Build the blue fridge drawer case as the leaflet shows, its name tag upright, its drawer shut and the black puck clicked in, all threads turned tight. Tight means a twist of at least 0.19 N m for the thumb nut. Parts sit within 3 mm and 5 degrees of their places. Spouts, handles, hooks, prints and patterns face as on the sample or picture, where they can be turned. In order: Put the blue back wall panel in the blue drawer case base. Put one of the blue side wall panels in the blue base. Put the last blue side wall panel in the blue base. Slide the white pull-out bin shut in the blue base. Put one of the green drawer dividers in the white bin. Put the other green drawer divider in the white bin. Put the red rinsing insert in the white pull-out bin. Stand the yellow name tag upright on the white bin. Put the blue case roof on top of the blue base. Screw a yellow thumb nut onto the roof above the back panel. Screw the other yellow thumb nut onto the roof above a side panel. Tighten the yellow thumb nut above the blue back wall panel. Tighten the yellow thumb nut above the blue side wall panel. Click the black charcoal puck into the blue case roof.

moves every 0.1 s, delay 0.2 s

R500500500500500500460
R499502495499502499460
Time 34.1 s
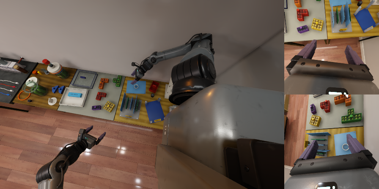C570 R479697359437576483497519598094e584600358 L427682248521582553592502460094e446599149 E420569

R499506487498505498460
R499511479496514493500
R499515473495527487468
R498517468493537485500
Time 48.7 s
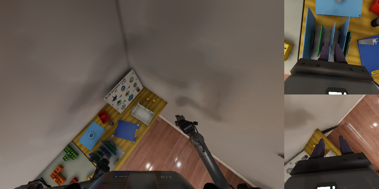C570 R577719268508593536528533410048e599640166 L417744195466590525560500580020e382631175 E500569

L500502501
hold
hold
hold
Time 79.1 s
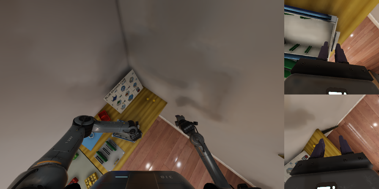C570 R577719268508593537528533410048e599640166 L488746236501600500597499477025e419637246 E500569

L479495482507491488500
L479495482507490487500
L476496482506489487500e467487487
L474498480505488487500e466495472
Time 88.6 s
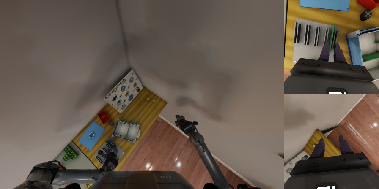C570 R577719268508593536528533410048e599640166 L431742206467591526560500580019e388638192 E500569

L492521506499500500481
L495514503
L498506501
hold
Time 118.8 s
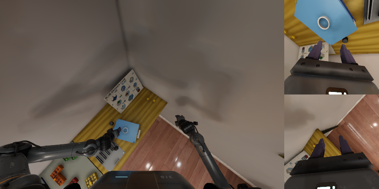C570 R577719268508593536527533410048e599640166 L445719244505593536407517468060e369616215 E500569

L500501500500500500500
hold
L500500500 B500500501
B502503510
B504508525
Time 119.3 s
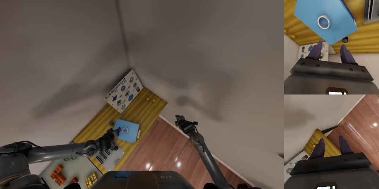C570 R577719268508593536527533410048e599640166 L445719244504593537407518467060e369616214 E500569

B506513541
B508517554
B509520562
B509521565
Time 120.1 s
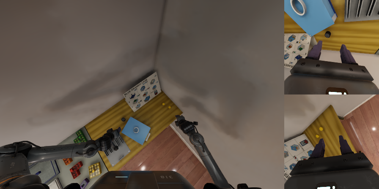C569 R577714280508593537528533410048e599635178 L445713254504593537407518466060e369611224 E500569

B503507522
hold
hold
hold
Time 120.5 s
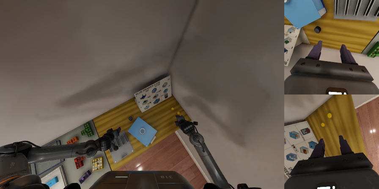C568 R575713277508593536527533410048e596635175 L443713253505593537407518468060e367610224 E500569

hold
hold
hold
R501505507499501501500
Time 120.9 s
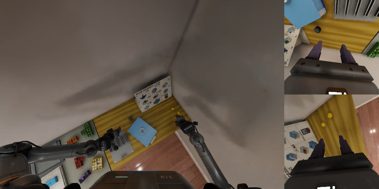C568 R576713276509593536527533409048e596635174 L443713253505593537407518468060e368610224 E500569

R503511515499504502500
R504517525498511504500
R506522531496517507500
R506526537494521509500
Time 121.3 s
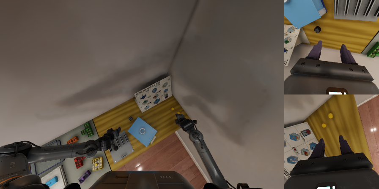C568 R577717281508593535521532408048e594637177 L443713253505593537407518468060e368610224 E500569

R507530539492524509500
R506533538489526508500
R506535534487525508500
R504536527487523507500
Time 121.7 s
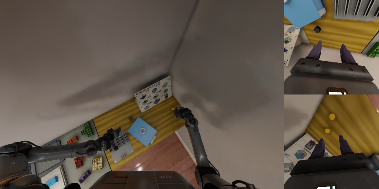C568 R580729297505597522485522404048e579647196 L443713253505593537407518468060e368611224 E500569

R503535518488520504500
R502529509491513502500
R501521502496506501500
R501511498499503500500
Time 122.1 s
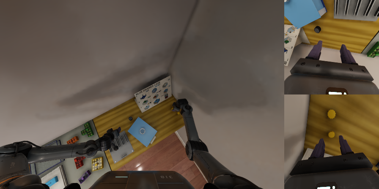C568 R581745308500600502453502412048e572647226 L443713253505593537407518468060e368611224 E500569

R501504498
hold
hold
R500508500500499500500
R500516499
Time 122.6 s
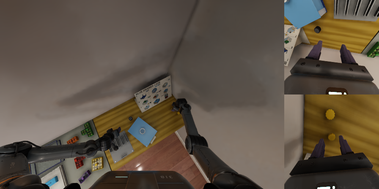C568 R581749308500600500450500414048e571645233 L443713253505593537407518468060e368611224 E500569

R500517501
R501516500500500500460
R501511500500500499460
R500506500500500499460
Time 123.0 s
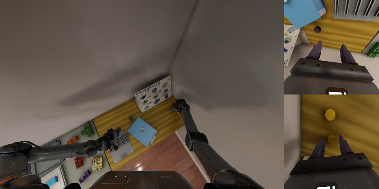C568 R581754308500600500450500413048e572643239 L443713253505593537407518468060e368611224 E500569

hold
R500500500500500500460
hold
hold
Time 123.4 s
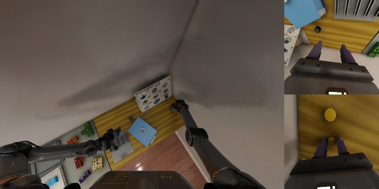C568 R581758308501600500450500413027e571640243 L443713253505593537407518468060e368611224 E500569

hold
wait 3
R500491500
R500479500
R500466499e496514465
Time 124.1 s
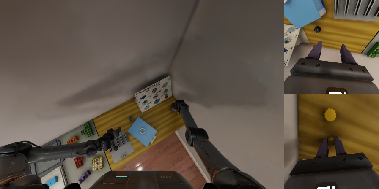C568 R581757308501600500450500413025e572641243 L443713253505593537407518468060e368610224 E500569

R499453500
R495446499
R490445497
R477451493
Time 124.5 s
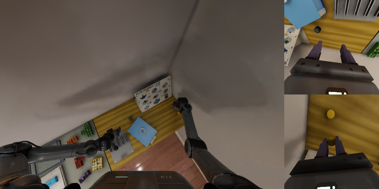C568 R581740308501600500450501413025e570646229 L443713253505593537407518468060e368610224 E500569

R463461489500498501500
R454477487501487501500
R452490487504476501500
R457497490509468501500
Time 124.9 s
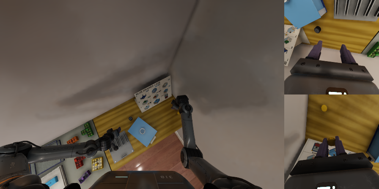C568 R569720305500600501454501411025e564649217 L443713253505593537407518468060e368611224 E500569

R463500493515463500500
R466500496519462499500
R466499496520462497500e543493480
R465499495518461494500e547490492
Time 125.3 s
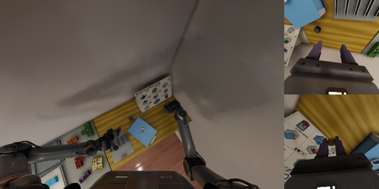C568 R551719301497598518502518402025e567650206 L443713253505593537407518468060e368610224 E500569

R464499493516461491500e547488506
R466500491511461489500e537489518
R465500490507461486500e523491526
R465500491505461484500e513493531
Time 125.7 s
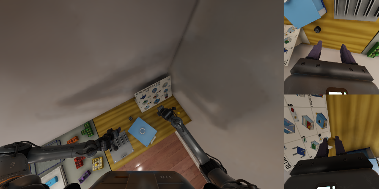C568 R535718298490592538558536427025e587645203 L443713253505593537407518468060e367610224 E500569

R465500490504461483500e506494533
R466501489501461484500
R466501488497462484500
R467501487491463484500
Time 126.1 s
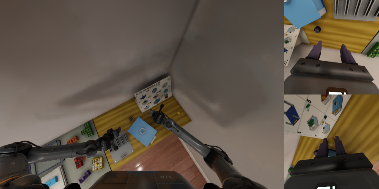C568 R520718293490592539596520478025e594642216 L443713253505593537407518468060e368611224 E500569

R468501487486463485500
R468502487484463487500e441513508
R469503486484463489500
R467506485486463492500
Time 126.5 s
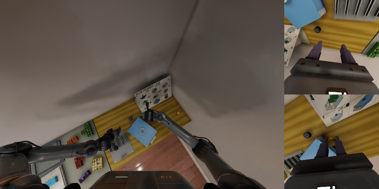C568 R506719287494598520594498534025e581645227 L443713253505593537407518468060e368611224 E500569

R468509488490466495500
R477515491495478498500
R487517495498490500500
R495511498
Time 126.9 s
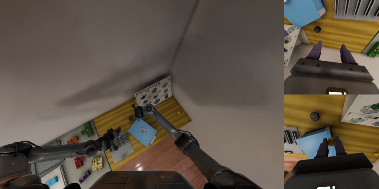C568 R492723282500600501563499578025e558645234 L443713253505593537407518468060e368611224 E500569

R498504500500499501500
hold
hold
R499506501
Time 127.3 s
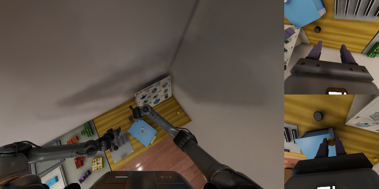C568 R489727281500600500559500581025e556644238 L443713253505593537407518468060e368611224 E500569

R499512502500501499500
R499512502
R499510501
R500508500
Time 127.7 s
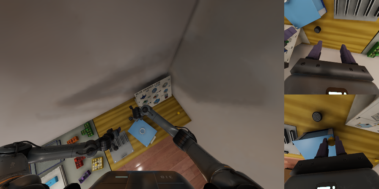C568 R489729281501600500559500581025e556643240 L443713253505593537407518468060e368611224 E500569

R500506500
R500504500
hold
hold
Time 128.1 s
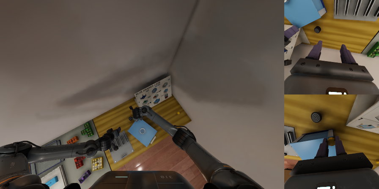C568 R489733281501600500559500581025e555642241 L443713253505593537407518468060e368611224 E500569

hold
hold
hold
hold
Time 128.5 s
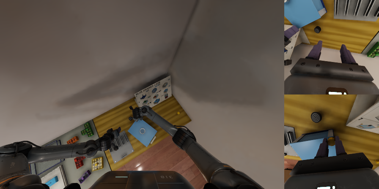C568 R489733281501600500559500581025e555642241 L443713253505593537407518468060e368611224 E500569

R500501500500523501500e500507485
R500501500501546501500
R499501500501554500500
R499501500500556500500
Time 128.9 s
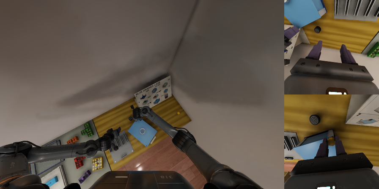C568 R489733281501600500577500564025e555643238 L443713253505593537407518468060e368611224 E500569

R499501500500556500500
R499501500500555500516
R499501500501555500500e491504478
R499501500501552500500
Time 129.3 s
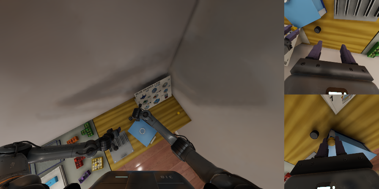C568 R489733281500600500600500497025e553647228 L443713253505593537407518468060e367610224 E500569

R500501499500532500500
R501500500500511500500
hold
hold
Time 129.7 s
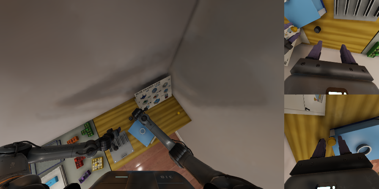C568 R489734281500600500574500433041e549648221 L443713253505593537407518468060e368610224 E500569

R500500499
hold
hold
hold
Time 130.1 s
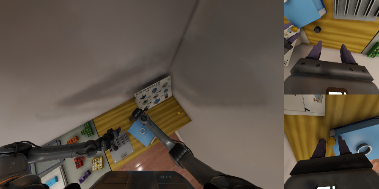C568 R489734281500600500574500433041e549648221 L443713253505593537407518468060e368610224 E500569

hold
hold
hold
R500489500
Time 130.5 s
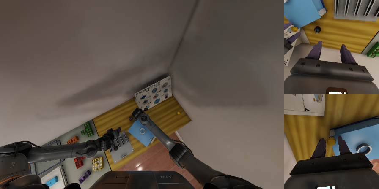C568 R489734281500600500574500433041e549648221 L443713253505593537407518468060e368610224 E500569

R502476501500501500500
R511466502500503500500
R524461503501507500506
R540470507506515502500
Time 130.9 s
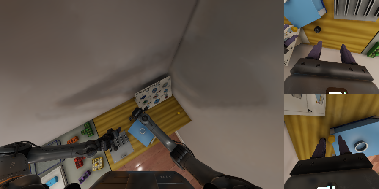C568 R490726281500600500573500432041e551648219 L443713253505593537407518468060e368610224 E500569

R554485511511523504500
R561494512516526506500
R561498514519527509500e547494462
R560499514517526511500
